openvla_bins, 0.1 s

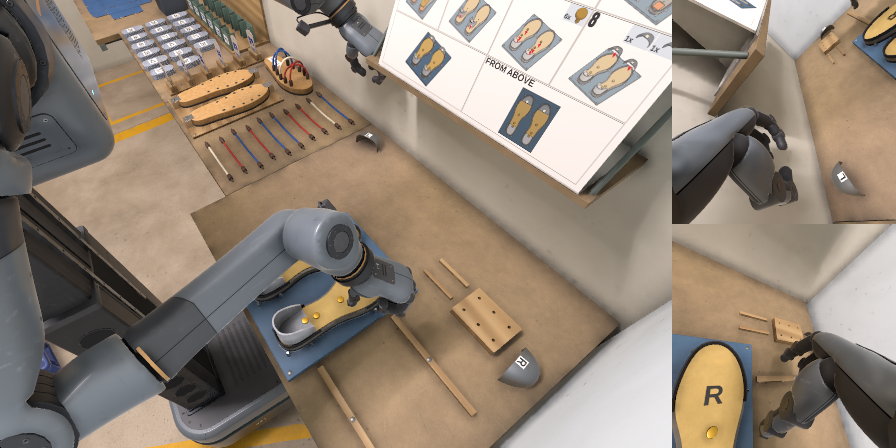R 79 133 615, -4 64 77, 100 4 2, 57, tips 17 -3 124, 28 98 126, 6 44 73, -13 40 65. L 83 -350 854, 21 46 86, -79 -43 43, 12, tips 17 -26 107, 26 -66 109, 6 -44 75, -13 -40 66. Base. Camera 1529, -6 -60 -79

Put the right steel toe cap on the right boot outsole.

144 132 123 124 124 119 159 128 125 127 128 129 127 128 128 129 128 128 129 128 128 128 128 128 128 33 128 128 128 128 128 128 128 128 128 128 128 128 128 128 128
